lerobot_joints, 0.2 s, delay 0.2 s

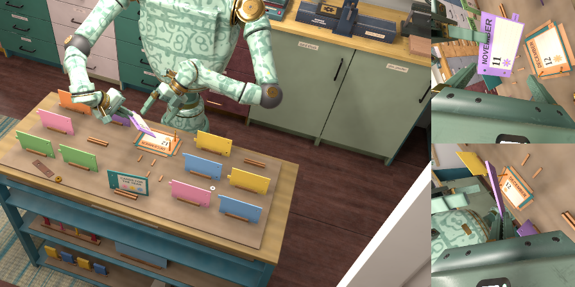R joints 55 23 -55 75 141 -126 40, 411 -78 196, -53 45 -72, 57 -44 -69, 3. L joints 53 34 -78 129 53 -87 -17, 383 20 205, 48 -43 -77, -56 52 -64, 110. Torso joints 454. Base. Camera 1346 463 1166, -68 -15 -72, -31 95 10
{"right_j1.pos": 55.3, "right_j2.pos": 22.5, "right_j3.pos": -55.2, "right_j4.pos": 75.4, "right_j5.pos": 141.0, "right_j6.pos": -126.2, "right_j7.pos": 40.1, "right_grip.pos": 3, "left_j1.pos": 52.6, "left_j2.pos": 34.1, "left_j3.pos": -77.9, "left_j4.pos": 129.3, "left_j5.pos": 53.5, "left_j6.pos": -87.1, "left_j7.pos": -17.4, "left_grip.pos": 100, "t1.pos": 454.0, "forward.pos": 0.0, "left.pos": 0.0, "turn_left.pos": 0.0}

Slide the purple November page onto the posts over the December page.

{"right_j1.pos": 53.7, "right_j2.pos": 20.6, "right_j3.pos": -54.3, "right_j4.pos": 72.7, "right_j5.pos": 141.7, "right_j6.pos": -122.1, "right_j7.pos": 41.3, "right_grip.pos": 0, "left_j1.pos": 52.0, "left_j2.pos": 33.0, "left_j3.pos": -78.6, "left_j4.pos": 124.6, "left_j5.pos": 51.9, "left_j6.pos": -81.5, "left_j7.pos": -22.7, "left_grip.pos": 100, "t1.pos": 454.0, "forward.pos": 0.2, "left.pos": 0.2, "turn_left.pos": 0.0}
